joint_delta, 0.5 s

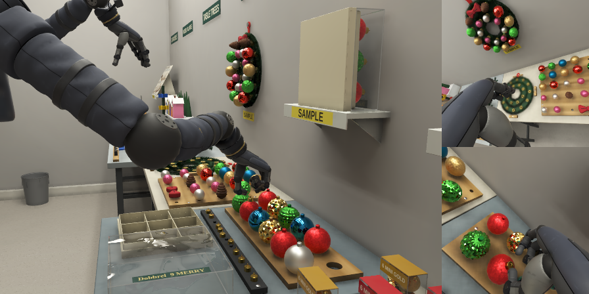R joints 38 41 -46 85 24 -66 53, 621 -308 69, 0 0 -100, 96 -30 0, 13, tips 17 26 108, 18 66 108, 6 43 74, -10 40 65, -22 39 59. L joints 92 42 -64 106 66 -97 57, 558 170 428, 0 0 -100, -100 0 0, 96, tips 15 12 123, 21 -106 124, 4 -106 125, -13 -107 122, -28 -104 102. Torso joints 762. Base. Camera -111 -965 377, 68 72 -18, 73 -69 0

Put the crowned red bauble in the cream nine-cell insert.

R500500500499500500500499t500502499i500500500m500500500r500500501l500500500 L499500500500499501500500 B500500500
